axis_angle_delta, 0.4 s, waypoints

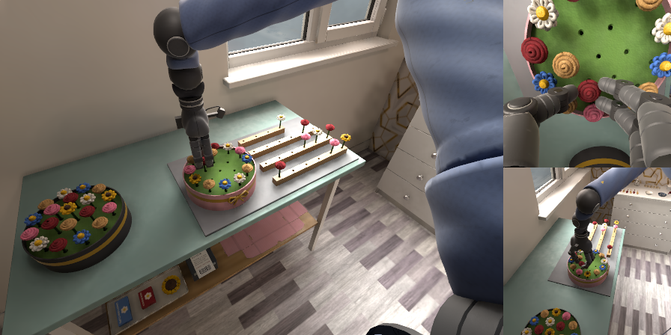R 714 -46 122, 0 0 -100, -100 -3 0, 26, tips 0 -24 176, 15 25 178, -15 24 177. Base. Camera 136 -29 596, 70 -22 -68, -30 -96 0

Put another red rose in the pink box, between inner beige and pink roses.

position: 0.0 -0.1 0.1; rotation: -0.69 0.15 -0.71 0.3; gripper: 3.0; thumb: 0.0 -0.3 0.0; index: 0.0 0.3 0.0; middle: 0.0 0.3 0.0
base: 0.0 0.1 0.0
